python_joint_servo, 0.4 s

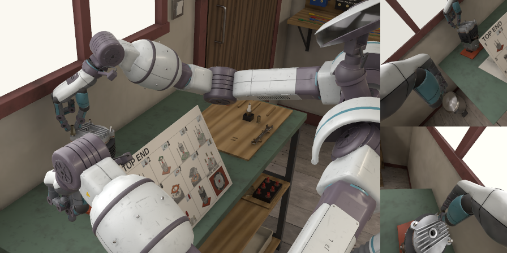R joints 99 11 -49 77 50 -82 15, 887 102 275, 0 2 -100, 82 57 1, 0, tips 23 44 153, 25 72 155, 9 56 79. L joints 68 73 -20 105 87 -77 -8, 678 474 286, 0 0 -100, -87 50 0, 0, tips 30 -55 100, 26 -61 154, 8 -55 93. Torso joints 427. Base. Camera 178 1207 1038, 25 -82 -51, -95 -31 3
right.servo_j([1.731, 0.186, -0.856, 1.340, 0.873, -1.439, 0.262])
right.gripper.move(0.000)
right.move_thumb(0.023, 0.044, 0.153)
right.move_index(0.025, 0.072, 0.155)
right.move_middle(0.009, 0.056, 0.079)
left.servo_j([1.194, 1.276, -0.349, 1.827, 1.519, -1.347, -0.134])
left.gripper.move(0.000)
left.move_thumb(0.030, -0.055, 0.100)
left.move_index(0.026, -0.061, 0.154)
left.move_middle(0.008, -0.055, 0.093)
torso.move(0.427)
base.move(0.000, 0.000, 0.000)

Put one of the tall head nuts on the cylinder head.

right.servo_j([1.732, 0.186, -0.856, 1.339, 0.873, -1.439, 0.261])
right.gripper.move(0.006)
right.move_thumb(0.023, 0.041, 0.154)
right.move_index(0.024, 0.076, 0.155)
right.move_middle(0.009, 0.055, 0.081)
left.move_index(0.026, -0.060, 0.154)
